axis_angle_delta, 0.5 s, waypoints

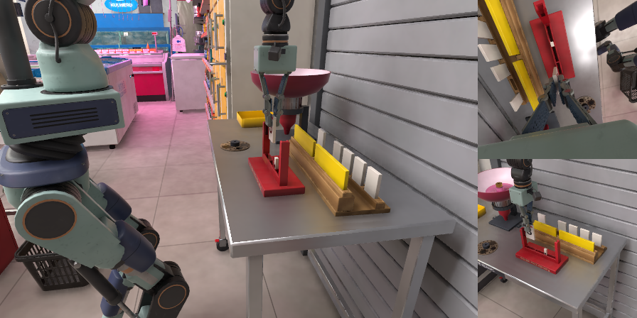R 457 -186 886, 0 0 -100, -91 41 0, 7. Base. Camera -26 -778 1076, 50 78 -37, 84 -54 -1

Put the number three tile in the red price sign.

position: -0.8 0.5 -4.0; rotation: 0.35 0.94 -0.01 0.1; gripper: 0.0
base: 0.0 0.0 0.0
